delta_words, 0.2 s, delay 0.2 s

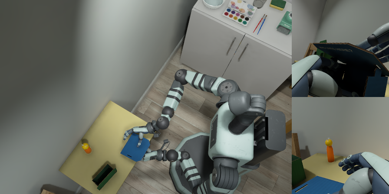R -56 1597 418, -47 53 -71, -87 -17 46, 69, tips 14 -1 105, 18 80 105, 3 80 105, -11 81 102. L -26 1661 395, -81 21 55, 58 44 69, 79, tips 22 3 105, 18 -87 105, 4 -90 106, -11 -87 103. Base. Camera 1681, 1 92 39, 100 -1 0

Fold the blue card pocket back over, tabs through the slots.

R down 3 near 1 tipaway 1 open 5t492495499i500500500m500500500r500500500 L down 4 near 3 ccw 1 tipright 1 open 2t480527486i500497498m499492497r500490497 B500500500
